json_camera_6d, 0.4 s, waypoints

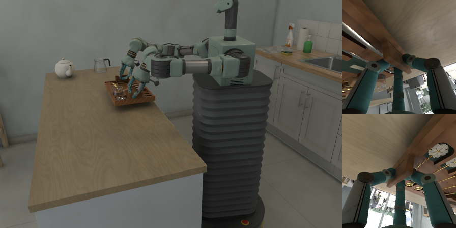R -321 -238 1886, -43 87 22, 33 38 -87, 4, tips 0 -15 145, 7 6 143, -3 6 145. L -204 -104 1581, -43 87 22, 33 38 -86, 4, tips 0 15 145, 3 -6 145, -6 -6 144. Base. Camera 1598, -1 -91 -41
{"right": {"position": [-0.321, -0.238, 1.886], "rotation": [0.840, 0.302, 0.451, 0.329, 0.379, -0.865], "gripper": 0.004, "thumb": [0.000, -0.015, 0.145], "index": [0.007, 0.006, 0.143], "middle": [-0.003, 0.006, 0.145]}, "left": {"position": [-0.204, -0.104, 1.581], "rotation": [0.840, 0.298, 0.453, 0.329, 0.384, -0.863], "gripper": 0.004, "thumb": [0.000, 0.015, 0.145], "index": [0.003, -0.006, 0.145], "middle": [-0.006, -0.006, 0.144]}, "base": [0.000, 0.000, 0.000]}

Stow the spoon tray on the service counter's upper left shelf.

{"right": {"position": [-0.190, -0.193, 1.778], "rotation": [0.876, 0.352, 0.330, 0.177, 0.402, -0.899], "gripper": 0.025, "thumb": [0.001, 0.012, 0.127], "index": [-0.019, -0.011, 0.119], "middle": [0.022, -0.017, 0.119]}, "left": {"position": [-0.125, -0.053, 1.459], "rotation": [0.875, 0.356, 0.330, 0.176, 0.402, -0.899], "gripper": 0.027, "thumb": [0.000, -0.013, 0.127], "index": [-0.022, 0.017, 0.119], "middle": [0.021, 0.012, 0.119]}, "base": [0.000, 0.000, 0.000]}
